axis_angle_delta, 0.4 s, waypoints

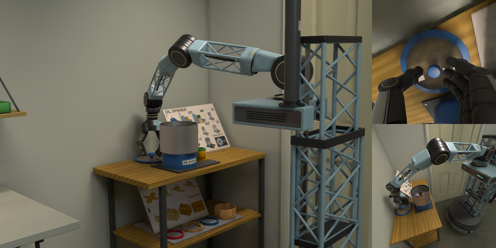R 922 -39 44, 3 4 -100, -50 -87 -5, 51, tips 0 -38 176, 30 36 178, 0 36 178, -30 36 178. Camera -914 1640 569, 68 -72 -15, -73 -68 -2

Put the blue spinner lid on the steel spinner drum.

position: 0.0 0.0 -0.2; rotation: -0.10 -0.90 -0.43 0.1; gripper: 4.4; thumb: 0.0 0.6 0.0; index: 0.0 -0.5 0.0; middle: 0.0 -0.5 0.0; ring: 0.0 -0.4 0.0
